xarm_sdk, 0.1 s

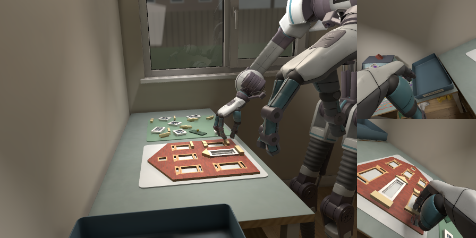R 468 -138 54, 1 0 -100, 98 -18 1, 16, tips 21 40 153, 29 77 155, 6 76 154. L 673 483 282, 0 0 -100, -100 0 0, 119, tips 21 13 152, 30 -130 154, 6 -130 154. Base. Camera 977 780 418, -28 -92 -26, -95 30 -5
right.set_servo_cartesian([468.0, -138.5, 53.5, 179.4, -0.1, 79.5])
right.set_gripper_position(117)
right.move_thumb(21.2, 39.6, 153.0)
right.move_index(29.4, 76.7, 154.6)
right.move_middle(6.2, 76.1, 154.5)
left.set_servo_cartesian([672.9, 483.2, 281.8, 180.0, 0.0, -89.9])
left.set_gripper_position(850)
left.move_thumb(21.4, 13.5, 151.9)
left.move_index(30.0, -129.6, 153.6)
left.move_middle(5.8, -130.1, 154.5)
base.move(0.0, 0.0, 0.0)

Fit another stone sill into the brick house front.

right.set_servo_cartesian([460.9, -136.8, 50.5, 179.4, -0.1, 79.6])
right.set_gripper_position(121)
right.move_thumb(21.5, 39.1, 153.0)
right.move_index(29.4, 77.4, 154.6)
right.move_middle(6.2, 77.1, 154.5)
left.set_servo_cartesian([672.6, 483.3, 281.9, 180.0, 0.0, -90.0])
base.move(0.0, -0.1, 0.0)
